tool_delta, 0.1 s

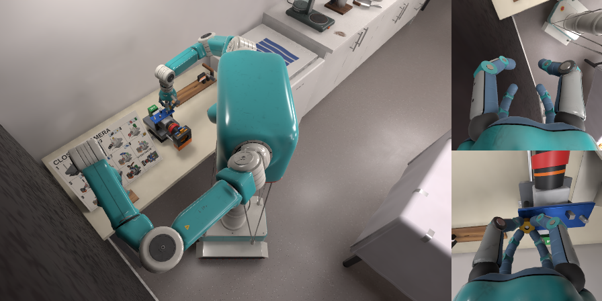R -242 1073 989, -3 100 2, -100 -4 9, 18, tips 0 -16 123, 16 0 123, 0 16 123, -16 0 123. L -310 803 372, 0 100 0, 28 0 96, 53, tips 0 33 123, 33 0 123, 0 -33 123, -33 0 123. Base. Camera 2064, 4 83 56, 100 -4 0

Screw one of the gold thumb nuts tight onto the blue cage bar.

R500500500500499557485t500514492i481499490m500482490r519499489 L500500500500500500499t500500500i500500500m500500500r500500500
